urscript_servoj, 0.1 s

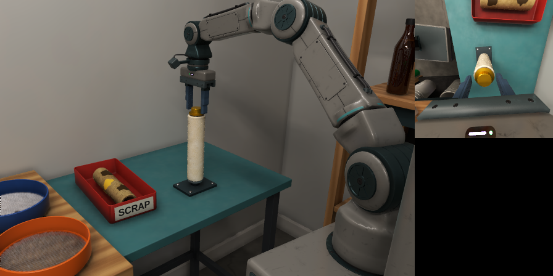R joints 11 46 22 62 -16 75 -92, 699 1 278, 0 1 -100, 98 18 0, 56. Torso joints 512. Camera -271 608 603, 78 -52 -35, -55 -84 3
servoj([0.1955, 0.7954, 0.3857, 1.0764, -0.2749, 1.3160, -1.6012])
rq_move(125)
set_torso([0.512])

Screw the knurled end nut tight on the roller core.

servoj([0.1961, 0.7927, 0.3858, 1.0803, -0.2745, 1.3141, -1.6009])
rq_move(218)
